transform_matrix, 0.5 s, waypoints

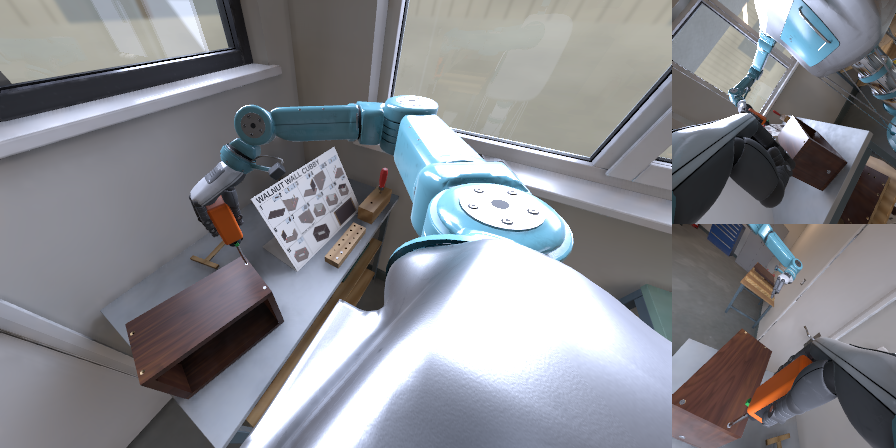R 469 -220 1127, 6 12 -99, 40 91 13, 38, tips 10 12 128, 23 65 129, 3 65 135. L 480 246 1089, 9 -36 -93, 32 89 -32, 0, tips 21 -44 81, 17 -48 124, 6 -43 74. Base. Head -57 46. Camera 77 -67 1476, 38 -59 -71, -84 -54 0
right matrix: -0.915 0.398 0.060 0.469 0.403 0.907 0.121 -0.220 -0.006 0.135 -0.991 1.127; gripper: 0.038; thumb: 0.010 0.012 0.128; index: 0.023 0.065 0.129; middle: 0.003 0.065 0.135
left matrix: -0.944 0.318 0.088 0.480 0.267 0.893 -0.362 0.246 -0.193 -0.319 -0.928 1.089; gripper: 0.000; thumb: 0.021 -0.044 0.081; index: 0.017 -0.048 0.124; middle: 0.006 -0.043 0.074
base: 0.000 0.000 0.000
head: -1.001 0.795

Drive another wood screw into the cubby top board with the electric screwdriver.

right matrix: -0.909 0.411 0.062 0.470 0.416 0.902 0.120 -0.221 -0.006 0.135 -0.991 1.113; gripper: 0.023; thumb: 0.012 0.028 0.128; index: 0.022 0.056 0.127; middle: 0.004 0.051 0.131
left matrix: -0.944 0.318 0.086 0.481 0.267 0.893 -0.362 0.246 -0.192 -0.319 -0.928 1.088; thumb: 0.022 -0.045 0.081; index: 0.017 -0.047 0.125; middle: 0.007 -0.044 0.074
head: -0.999 0.796
